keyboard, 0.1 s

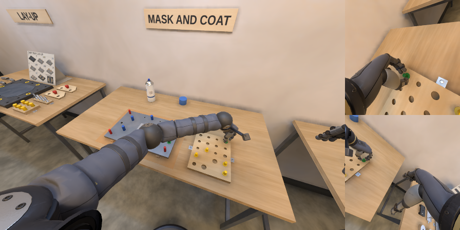R 478 317 193, 0 100 0, 31 0 95, 96, tips 15 -12 123, 21 106 124, 4 106 125, -13 107 122, -28 104 102. L 308 545 415, 0 100 0, -80 0 -60, 18, tips 16 -30 124, 23 -63 125, 6 -64 125, -10 -41 66, -22 -39 59. Base. Head 18 41. Camera 594, 0 66 75, 100 0 0

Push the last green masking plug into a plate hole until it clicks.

L> f1 w1
